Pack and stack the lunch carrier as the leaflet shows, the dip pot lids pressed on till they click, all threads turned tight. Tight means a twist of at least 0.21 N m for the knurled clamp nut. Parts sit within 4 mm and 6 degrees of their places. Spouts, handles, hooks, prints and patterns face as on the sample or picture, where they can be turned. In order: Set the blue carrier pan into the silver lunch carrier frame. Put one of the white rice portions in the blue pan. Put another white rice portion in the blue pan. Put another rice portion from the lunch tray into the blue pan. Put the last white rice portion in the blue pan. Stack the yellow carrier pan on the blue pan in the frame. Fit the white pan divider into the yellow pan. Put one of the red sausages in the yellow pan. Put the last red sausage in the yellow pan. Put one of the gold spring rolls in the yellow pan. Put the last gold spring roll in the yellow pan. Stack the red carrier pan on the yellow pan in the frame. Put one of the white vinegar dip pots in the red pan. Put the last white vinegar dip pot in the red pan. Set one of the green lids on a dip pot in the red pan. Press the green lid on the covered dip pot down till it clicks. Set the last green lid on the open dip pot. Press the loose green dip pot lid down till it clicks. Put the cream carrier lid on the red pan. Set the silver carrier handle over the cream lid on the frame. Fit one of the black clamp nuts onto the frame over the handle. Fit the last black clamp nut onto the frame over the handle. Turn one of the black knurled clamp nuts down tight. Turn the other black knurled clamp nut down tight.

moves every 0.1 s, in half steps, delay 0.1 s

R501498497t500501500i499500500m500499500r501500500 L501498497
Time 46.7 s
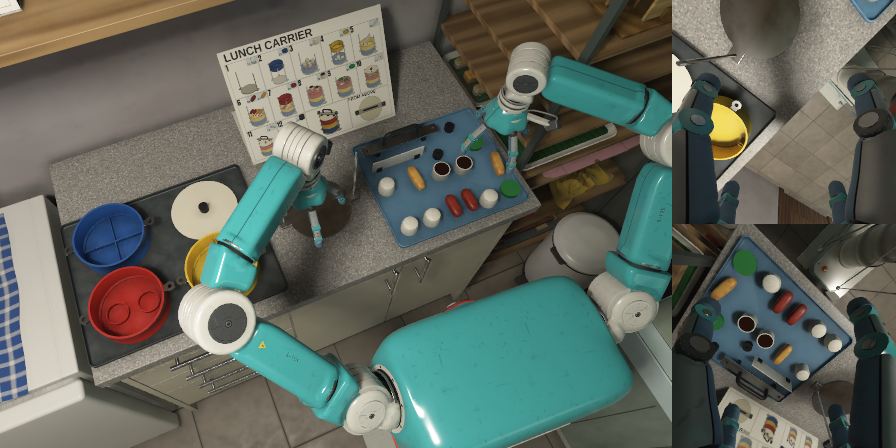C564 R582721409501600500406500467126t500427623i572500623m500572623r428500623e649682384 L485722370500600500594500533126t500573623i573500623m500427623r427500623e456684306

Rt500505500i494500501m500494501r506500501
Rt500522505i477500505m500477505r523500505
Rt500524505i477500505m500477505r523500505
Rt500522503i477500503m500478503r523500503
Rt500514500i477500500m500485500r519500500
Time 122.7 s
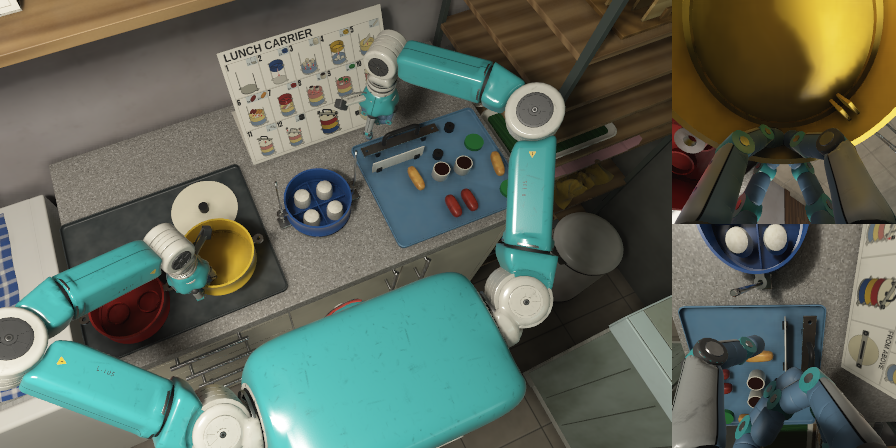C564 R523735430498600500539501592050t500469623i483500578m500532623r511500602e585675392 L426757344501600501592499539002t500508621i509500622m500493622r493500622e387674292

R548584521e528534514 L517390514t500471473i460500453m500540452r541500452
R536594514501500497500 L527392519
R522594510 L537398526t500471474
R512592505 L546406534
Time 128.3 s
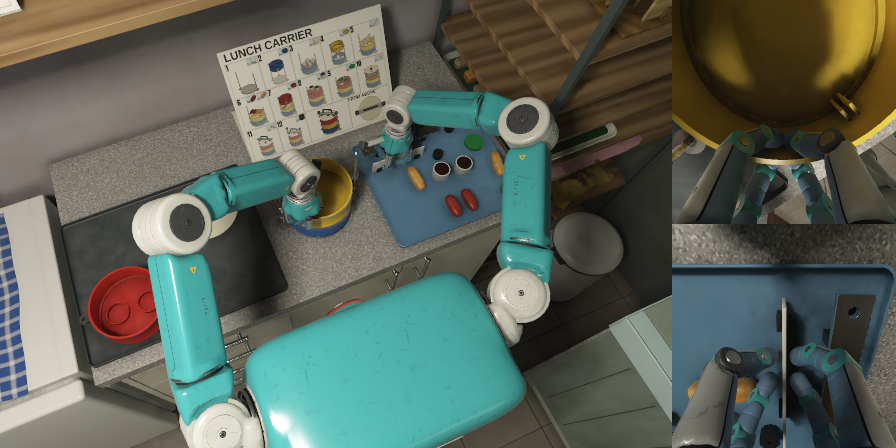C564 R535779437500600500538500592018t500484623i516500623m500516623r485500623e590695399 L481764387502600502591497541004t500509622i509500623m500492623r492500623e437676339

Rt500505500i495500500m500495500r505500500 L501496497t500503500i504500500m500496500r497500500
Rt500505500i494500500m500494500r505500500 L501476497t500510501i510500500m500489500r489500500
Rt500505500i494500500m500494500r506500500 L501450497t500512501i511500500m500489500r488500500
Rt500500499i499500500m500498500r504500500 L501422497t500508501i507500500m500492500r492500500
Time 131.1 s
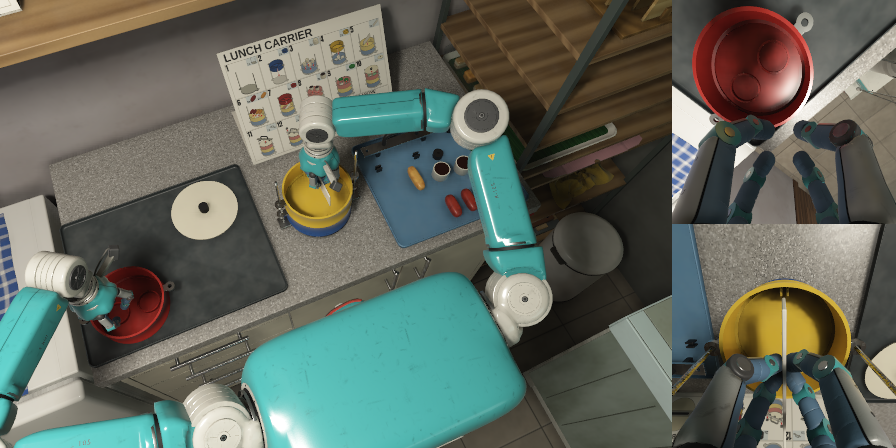C564 R490746400500600500406500535003t500492623i508500623m500508623r492500623e562683394 L386748325501600502592498540027t500520623i520500623m500479623r479500623e380688253

R502512499500500500500 L461578475
L481568485
L494546495
L500524500
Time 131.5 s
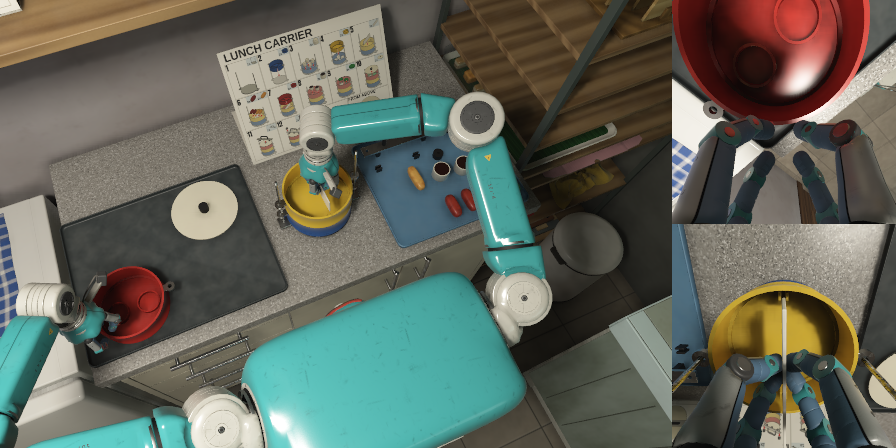C564 R490750400500600500406500534003t500492623i508500623m500508623r492500623e562685395 L376764319501600501592499540027t500520623i520500623m500479623r479500623e380692249

L502510499
hold
hold
hold
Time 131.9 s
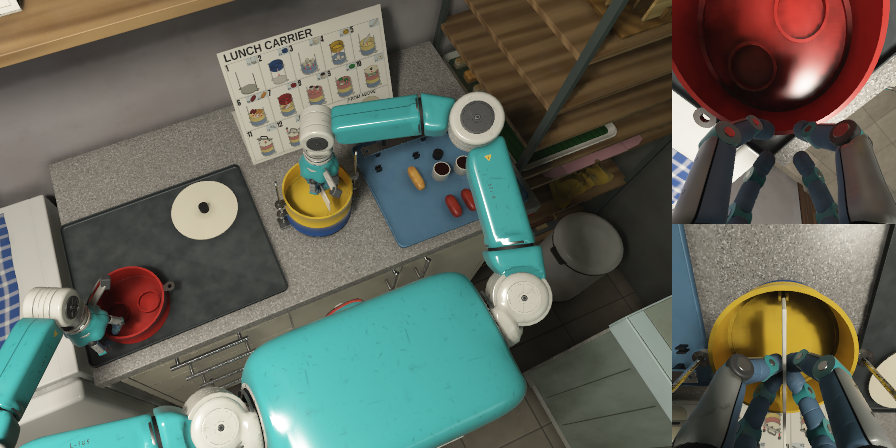C564 R490750400500600500406500534003t500492623i508500623m500508623r492500623e562685395 L376768320501600502592499540027t500520623i520500623m500479623r479500623e380692250

R501508497
R501520497
R501524497
R501520497
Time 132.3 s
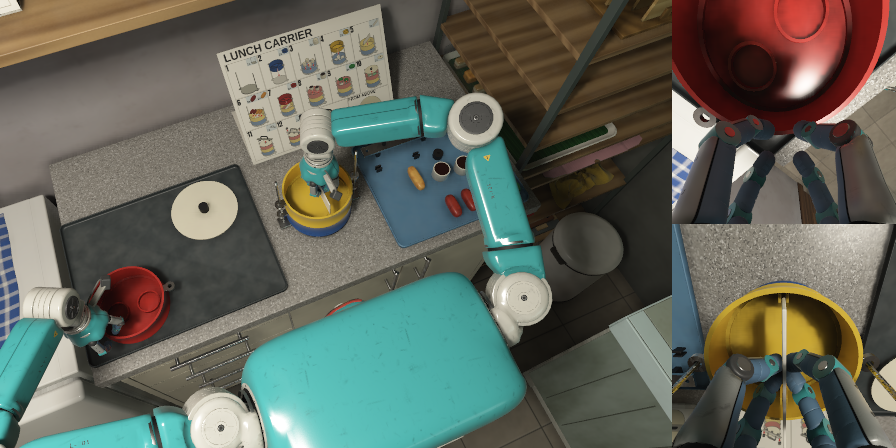C564 R490753399500600500406500534003t500492623i508500623m500508623r492500623e562686395 L376768320501600502592499540027t500520623i520500623m500479623r479500623e380692250

R501516497
R501514497
R501512497
R501508497
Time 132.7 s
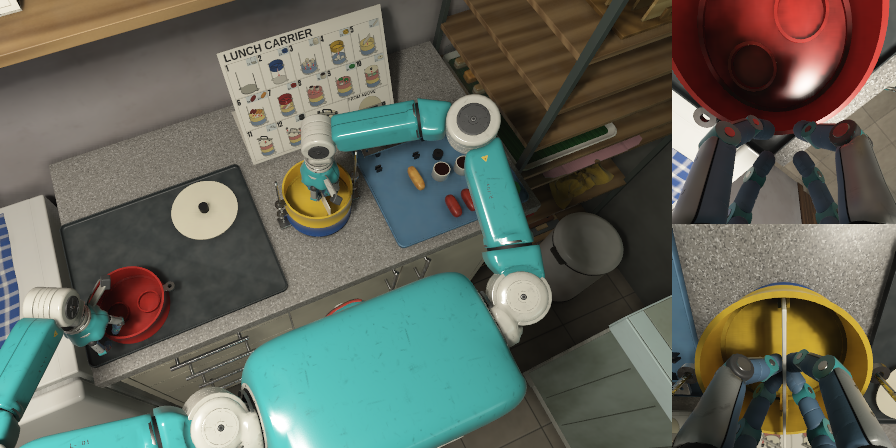C564 R490758399500600500406500534003t500492623i508500623m500508623r492500623e562688396 L376768320501600502592499540027t500520623i520500623m500479623r479500623e380692250

hold
R500500500
hold
hold
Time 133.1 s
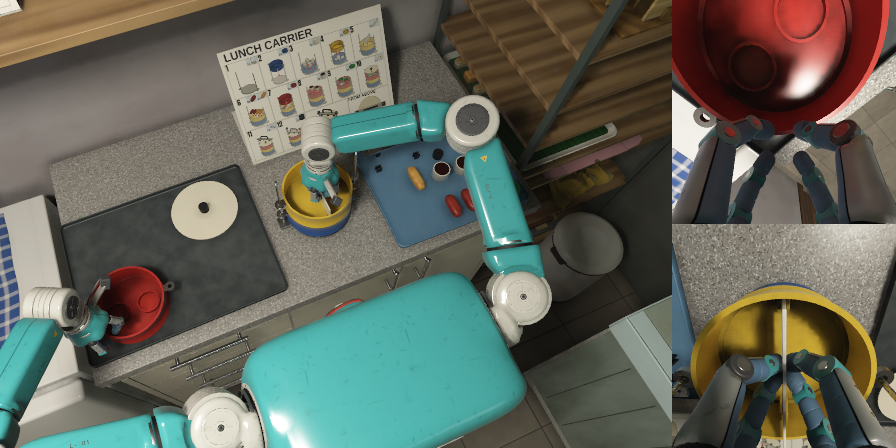C564 R490759399500600500406500534003t500492623i508500623m500508623r492500623e562689396 L376768320501600502592499540027t500520623i520500623m500479623r479500623e380692250

R501506497
R501516497
R501520497e494504500
R501518497
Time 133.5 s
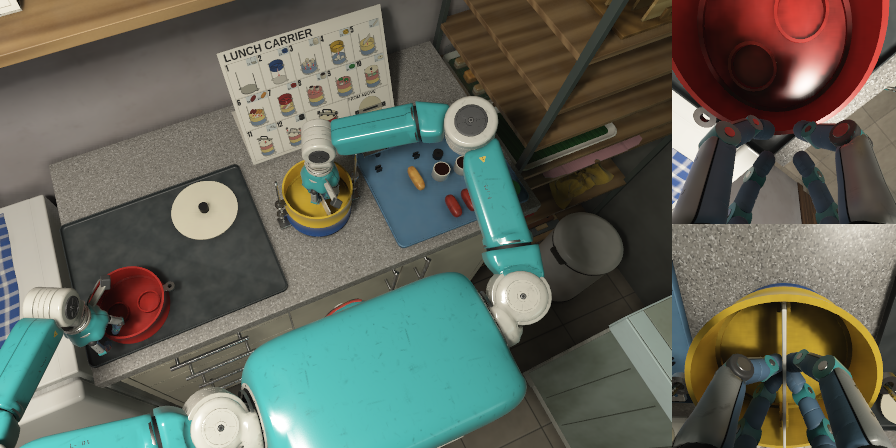C564 R490761399500600500406500535003t500492623i508500623m500508623r492500623e562690396 L376768320501600502592499540027t500520623i520500623m500479623r479500623e380692250

R499514498
R500510500
R501504502
R499502503
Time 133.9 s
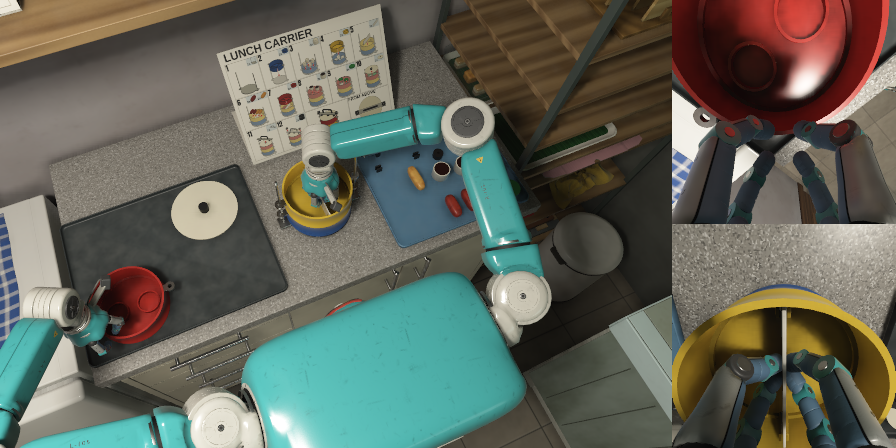C564 R490765399500600500406500534003t500492623i508500623m500508623r492500623e561691397 L376768320501600502592499540027t500520623i520500623m500479623r479500623e380692250

R499502503
R499502503i488499493r512499493
R501502502i488499493r512499493
R502500499i488499493r512499493
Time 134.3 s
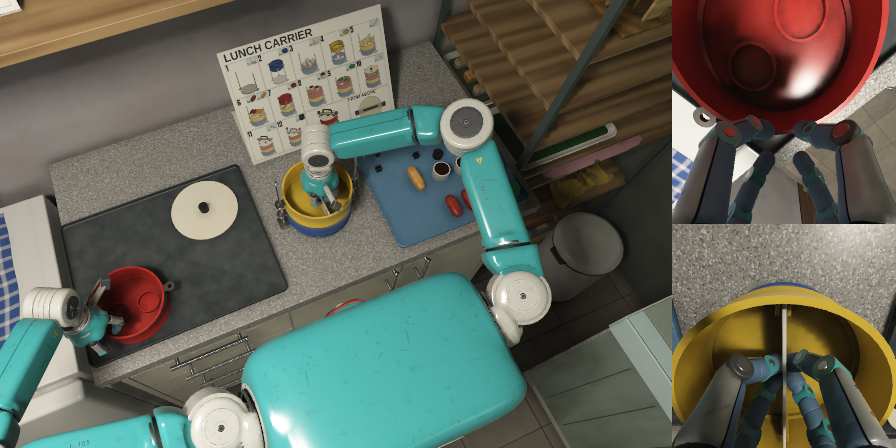C564 R490765400500600500406500534003t500492623i508500623m500508623r492500622e560692397 L376768320501600502592499540027t500520623i520500623m500479623r479500623e380692250

Ri488499493r512499493
R501500497i488499493r512499493
Ri488499493r512499493
Ri488499493r512499493
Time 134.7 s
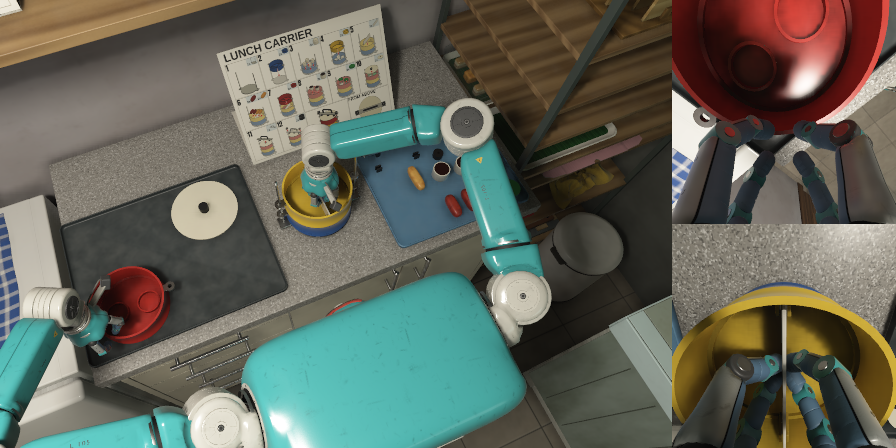C564 R490765400500600500406500534003t500492623i508500623m500508623r492500622e561692397 L376768320501600502592499540027t500520623i520500623m500479623r479500623e380692250

Rt500506497i491499495m500491495r509499495
R502498499t500502499i497500499m500497499r503500499
Rt500499500i501500500m500501500r499500500
Rt500498500i502500500m500502500r498500500
R501498497t500497500i503500500m500503500r497500500
Rt500496500i504500500m500504500r496500500
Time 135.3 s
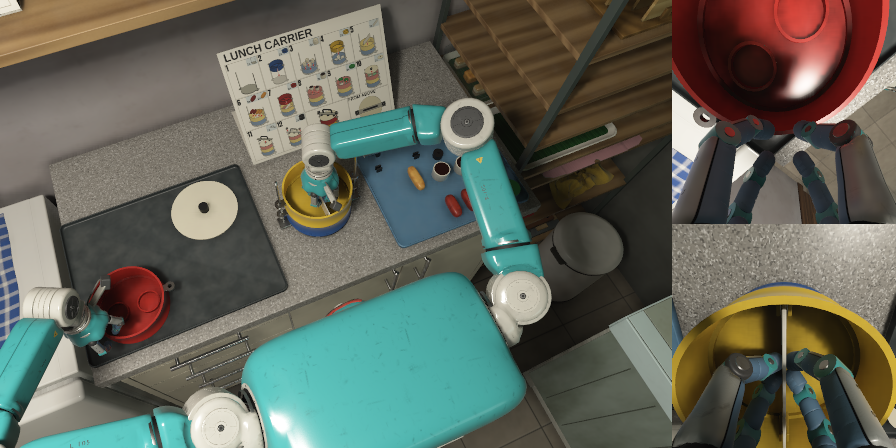C564 R490765400500600500406500534006t500490623i510500623m500510623r490500623e561692397 L376768320501600502592499540027t500520623i520500623m500479623r479500623e380692250

Rt500487500i513500500m500513500r487500500
Rt500480500i520500500m500520500r480500500
R500494500t500481500i520500500m500520500r480500500
R500474500
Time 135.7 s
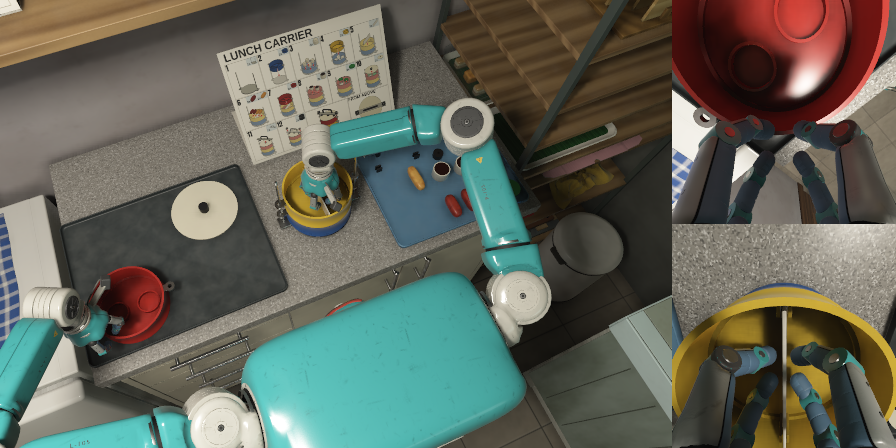C564 R490765400500600500406500534029t500478623i520500623m500520623r480500623e561692397 L376768320501600502592499540027t500520623i520500623m500479623r479500623e380692250

R499450498i507500500m500507500
R501422497
R501402497
R508394500500502500500e514450483
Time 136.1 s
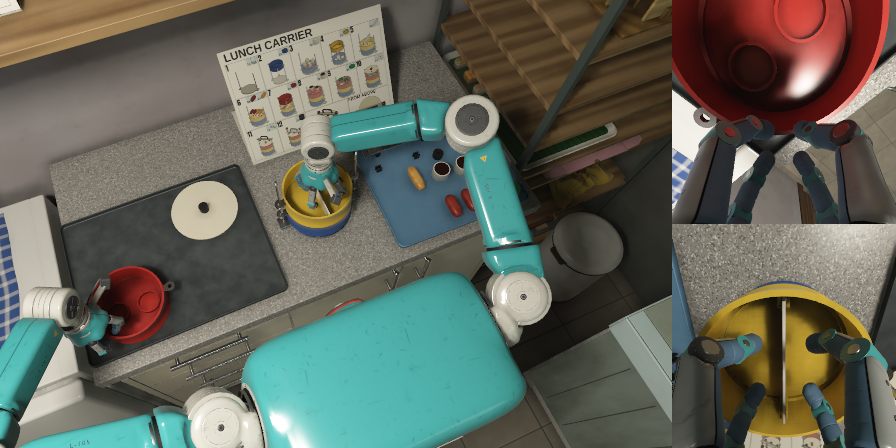C564 R490755400500600500406500534054t500466623i533500623m500534623r467500623e562687396 L376768320501600502592499540027t500520623i520500623m500479623r479500623e380692250

R521402500498506501500e526452483
R551424503499512503500e556462491
R582450508497520505500e587474498
R599474509496524508500e606486498
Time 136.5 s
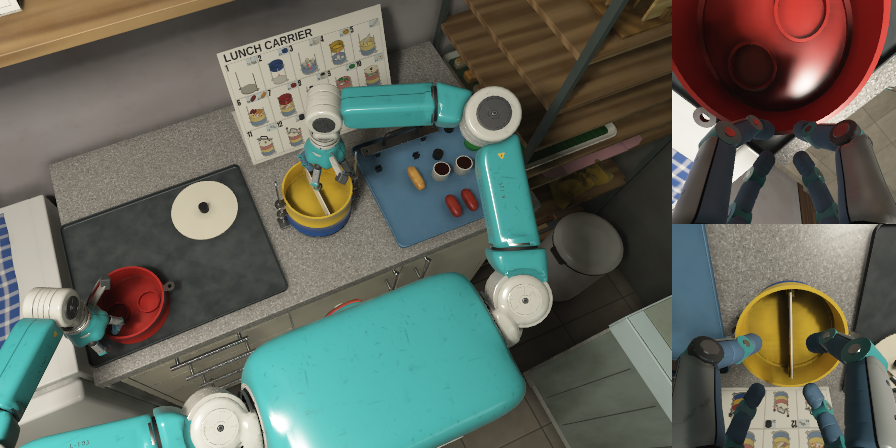C564 R495735400499600500408499539054t500466623i534500623m500534623r466500623e569678393 L376768319501600502592499540027t500520623i520500623m500479623r479500623e380692250

R604490510496526508500e611498495
R605498509495526506500e610504489
R605498509494526506500e609508481
R605500509494526506500e605512474
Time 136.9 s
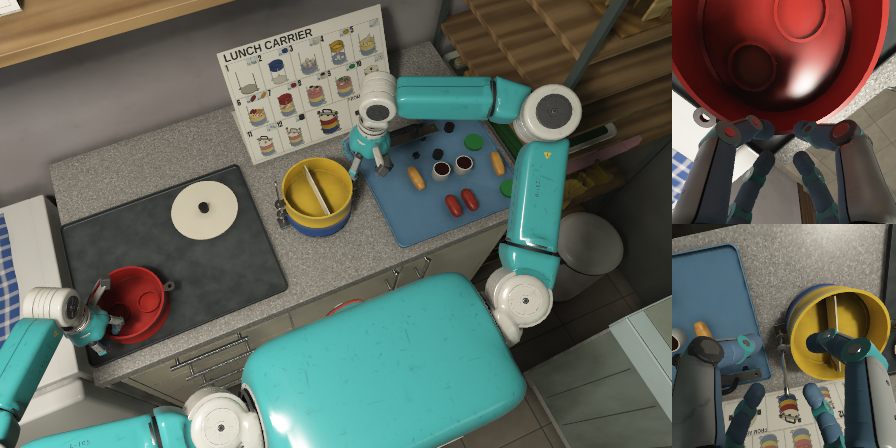C564 R517732403493600498417496556054t500466623i534500623m500534623r466500623e593676391 L376768320501600502592499540027t500520623i520500623m500479623r479500623e380692250

R605500509495526504500e601514467
R604500510493526504500e596516460
R604502510493524504500
R604508510493524504500
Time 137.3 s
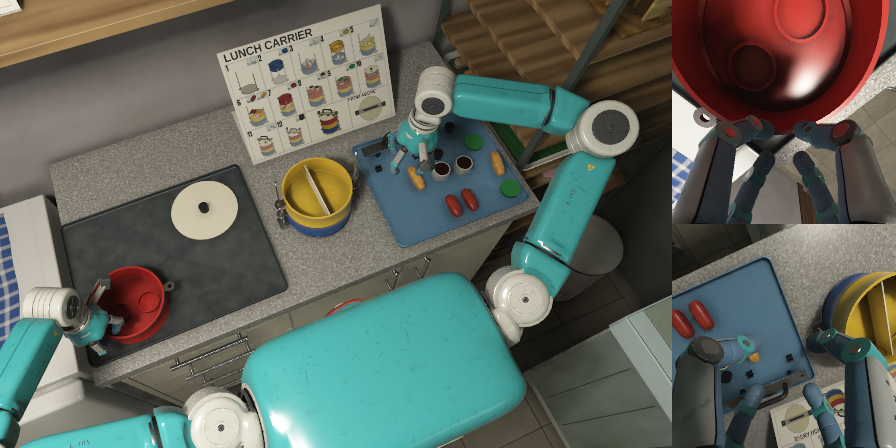C564 R540733405488599495430495571054t500466623i534500623m500534623r466500623e616679384 L376768320501600502592499540027t500520623i520500623m500479623r479500623e380692250

R604516510494524506500
R599526509493524504500
R595536508493524504500
R588550508495522504500
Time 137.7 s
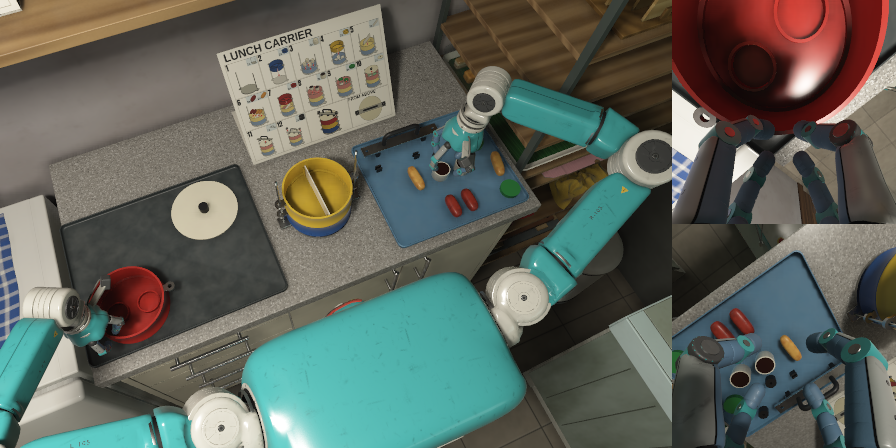C564 R563736408482598493445496583054t500466623i534500623m500534623r466500623e634685372 L376768320501600502592499540027t500520623i520500623m500479623r479500623e380692250

R580564509494518502500
R565576507494514502500
R549586504496512501500
R532592503498508501500
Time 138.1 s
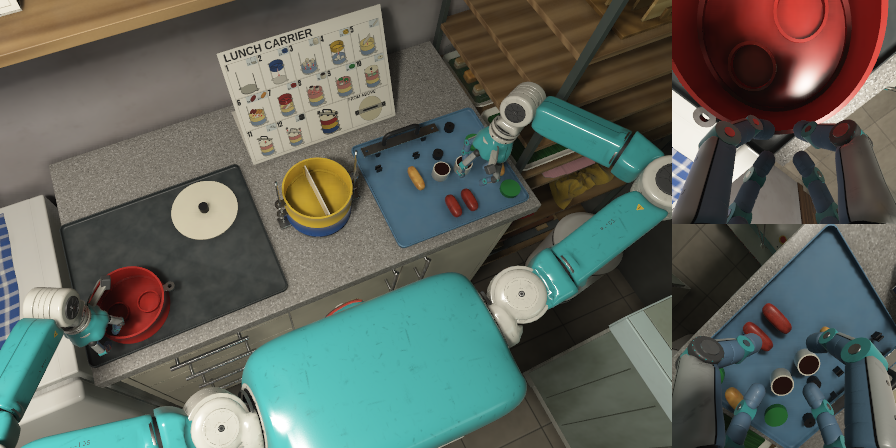C564 R580750410479597491457499590054t500466623i534500623m500534623r466500623e643691363 L376768319501600502592499540027t500520623i520500623m500479623r479500623e380692250

R519592500
R508572500500502500500
R502546499
R500522500
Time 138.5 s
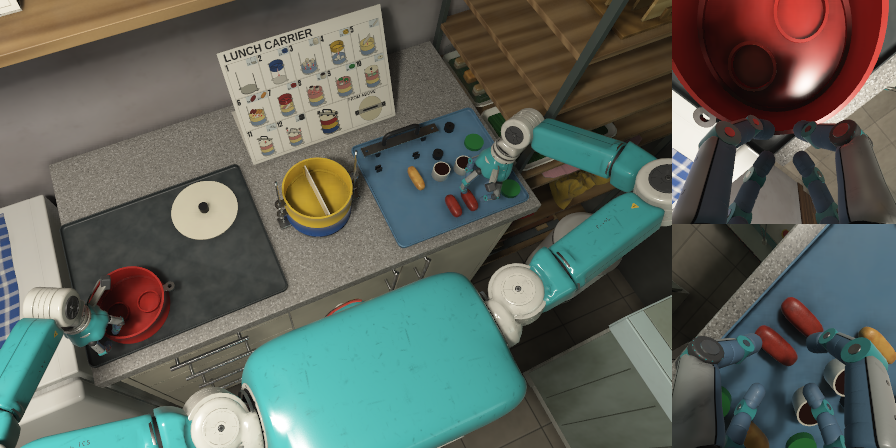C564 R584770410478597490461500592054t500466623i534500623m500534623r466500623e643694364 L376768320500600502592499540027t500520623i520500623m500479623r479500623e380692250

R500508500
hold
hold
hold
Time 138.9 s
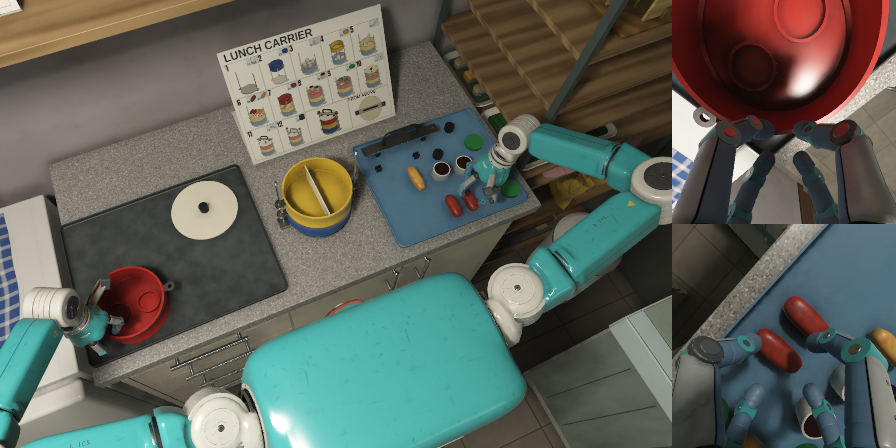C564 R584773410478597491461500592054t500466623i534500623m500534623r466500623e643695365 L376768319501600502592499540027t500520623i520500623m500479623r479500623e380692250

hold
Rt500492500i491500500m500509500r506500500
Ri491500502
Ri482500495
Ri480500492
Ri480500491
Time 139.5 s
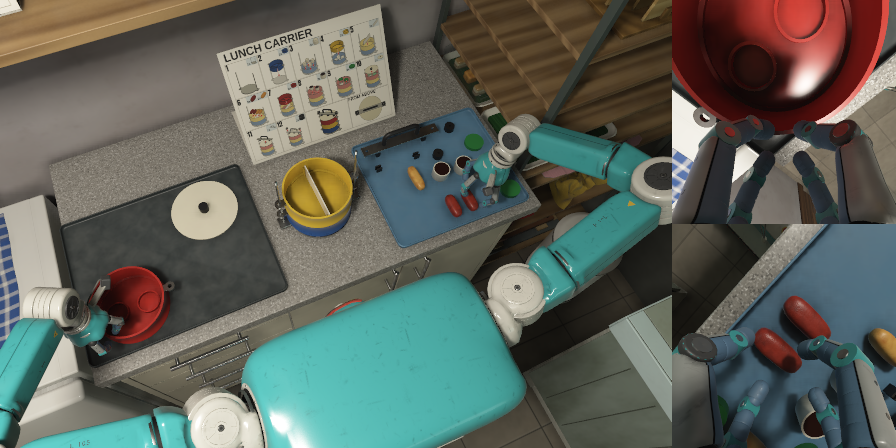C564 R584773410478597491461500592070t500459623i521500622m500542623r471500623e643695365 L376768320500600502592499540027t500520623i520500623m500479623r479500623e380692250

Ri482500489
Ri483500488
Ri485500486
Ri486500485
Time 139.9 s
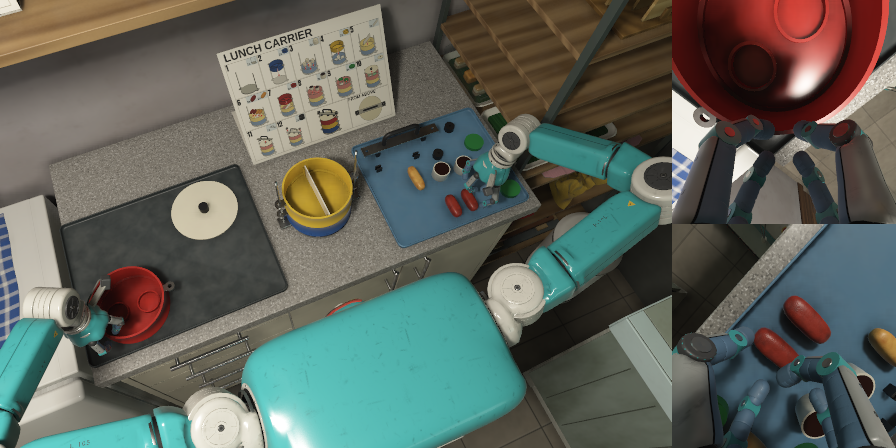C564 R584773410478597491461500592071t500459623i499500609m500542623r472500623e643695365 L376768320500600502592499540027t500520623i520500623m500479623r479500623e380692250

Ri488500484
Ri489500484
Ri493500486
Ri496500488r510500500
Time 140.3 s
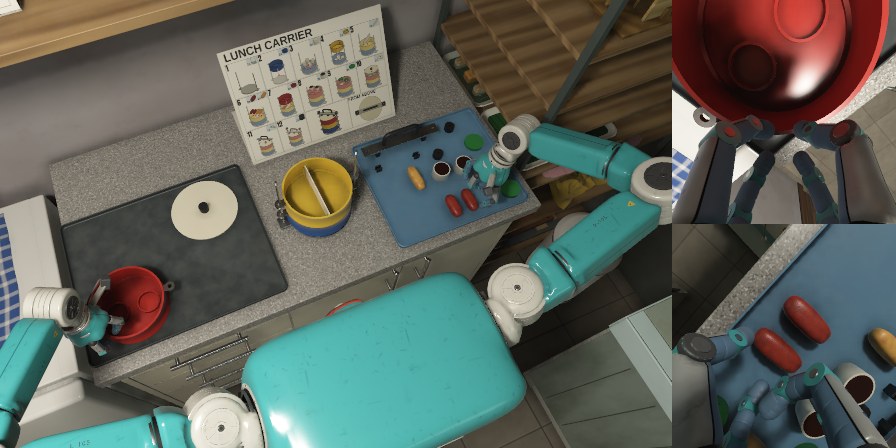C564 R584773410478597491461500592071t500458623i484500591m500542623r472500623e643695365 L376768320500600502592499540027t500520623i520500623m500479623r479500623e380692250

Ri499500491r511500501
Ri500500494r520500491
Rr519500490
Rr519500489
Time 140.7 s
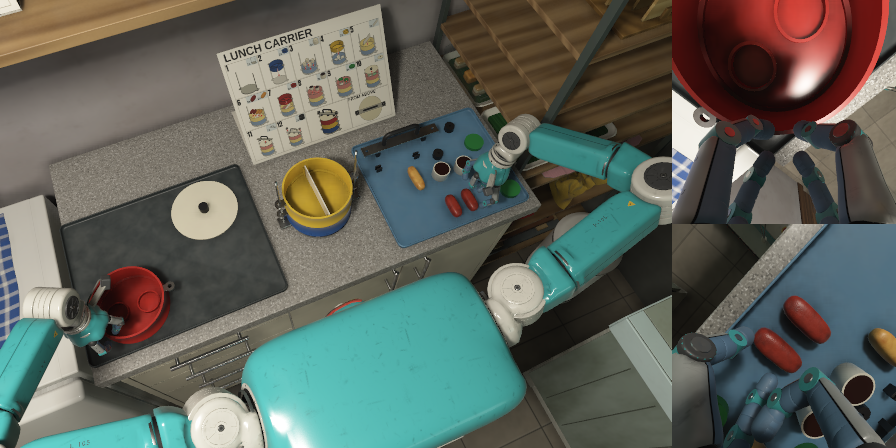C564 R584773410478597491461500592071t500458623i483500580m500542623r487500620e643695365 L376768320501600502592499540027t500520623i520500623m500479623r479500623e380692250

Rr517500487
Rr515500487
Rr514500487
hold
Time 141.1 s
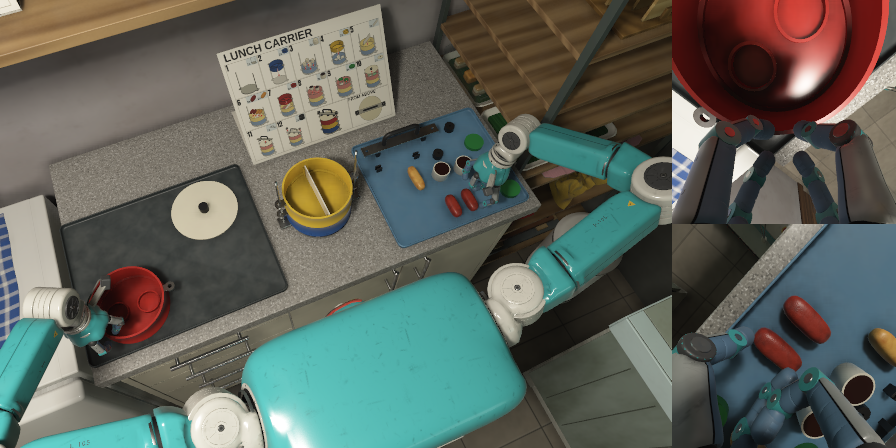C564 R584773410478597491461500592071t500458623i483500579m500542623r507500605e643695365 L376768320501600502592499540027t500520623i520500623m500479623r479500623e380692250

hold
R499512496
R499524496500498500500e491496511
R499532498e492500513
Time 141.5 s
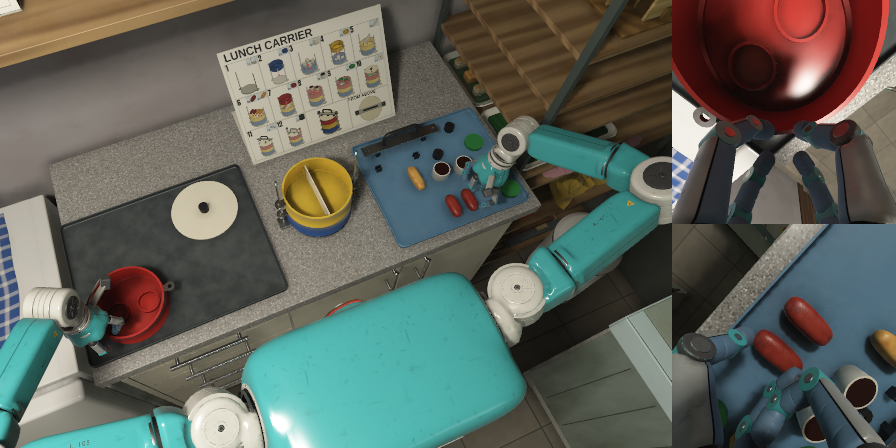C564 R584775410478597490461500592071t500458623i483500579m500542623r511500602e643695366 L376768319500600502592499540027t500520623i520500623m500479623r479500623e380692250

R500532500
R501528497
R501518497
R499508498
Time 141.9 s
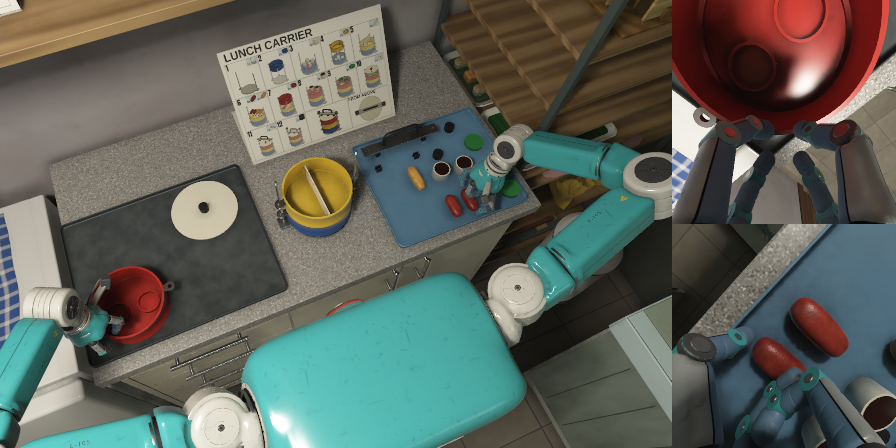C564 R584782410478597490460500592071t500458623i483500579m500543623r511500602e641696368 L376768320500600502592499540027t500520623i520500623m500479623r479500623e380692250

hold
R500498500
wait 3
Rt500505500m500497500
hold
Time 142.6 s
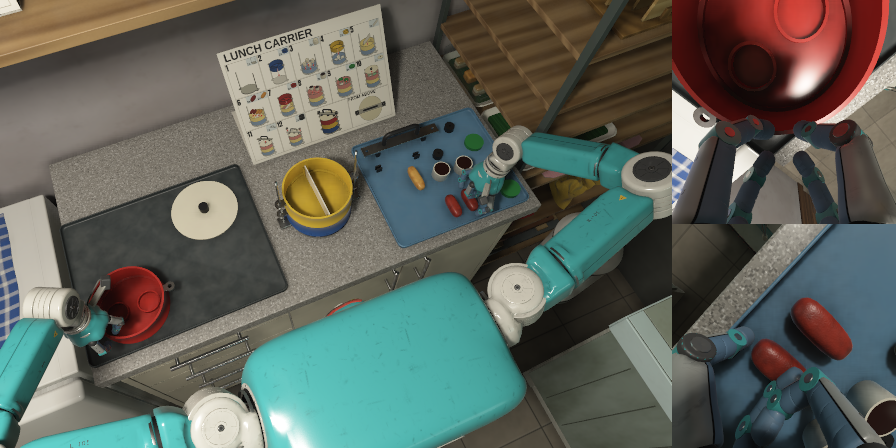C564 R584783410478597490460500592071t500459623i483500579m500542623r511500602e641696369 L376768320501600502592499540027t500520623i520500623m500479623r479500623e380692250

hold
Rm500497500
Rm500497500
Rm500497500
Rm500498501
Rt500502500m500498501
Rt500504500
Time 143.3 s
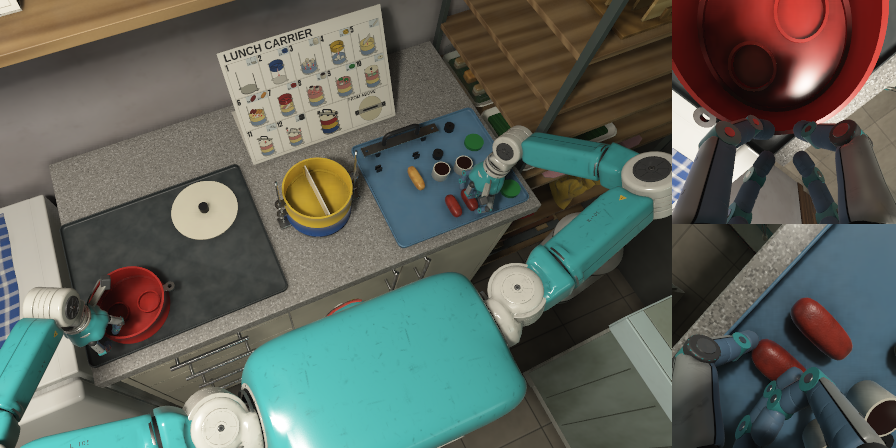C564 R584783410478597490460500592062t500463623i483500579m500539624r511500602e641696369 L376768320501600502592499540027t500520623i520500623m500479623r479500623e380692250

Rt500505499
Rt500506499
hold
R502494499t500504499m500497500
R502476499
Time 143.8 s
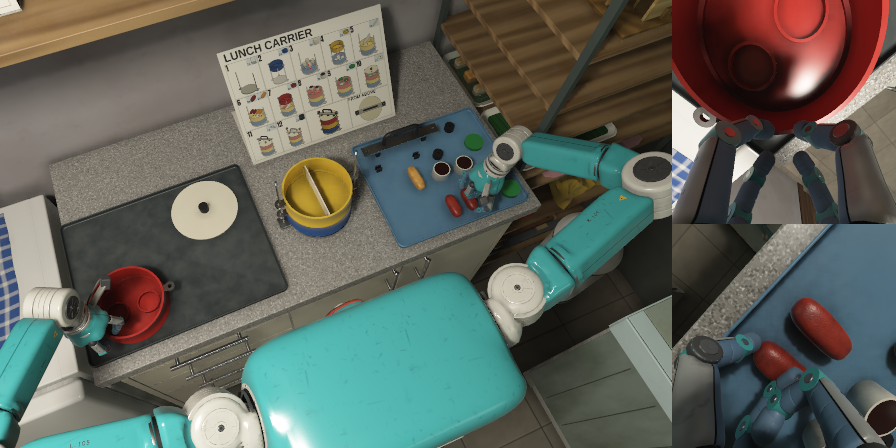C564 R584783410478597490460500592060t500466623i483500579m500540624r511500602e641696369 L376768319501600502592499540027t500520623i520500623m500479623r479500623e380692250

R499450498
R496422499
R491404499
R484396497
